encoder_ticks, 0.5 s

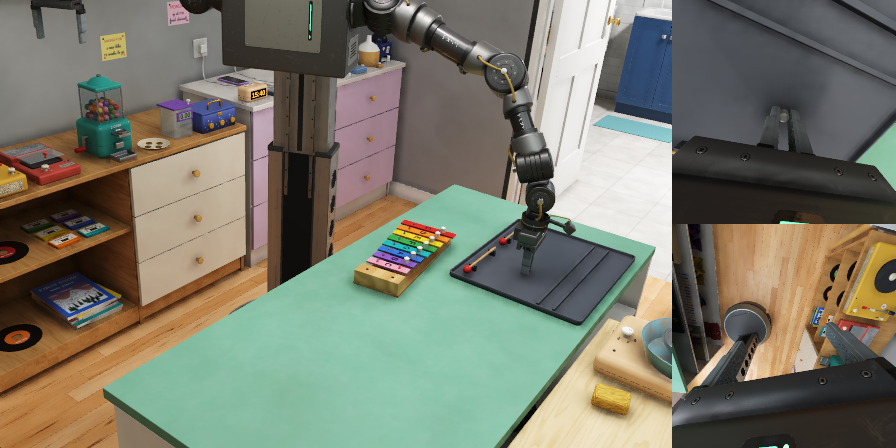R joints -2 128 1 118 -69 32 124, 350 -527 1286, 0 0 -100, 0 -100 0, 110. L joints 51 68 -117 53 -27 19 -15, 298 726 801, 0 0 -100, 96 -28 0, 13. Torso joints 895. Base. Camera 1978 585 1688, -88 -19 -44, -24 97 5
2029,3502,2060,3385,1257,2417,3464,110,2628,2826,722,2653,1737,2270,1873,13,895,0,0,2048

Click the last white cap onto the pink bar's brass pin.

2026,3502,2061,3383,1258,2417,3464,110,2797,2947,755,2880,1560,2136,1851,0,895,0,0,2048
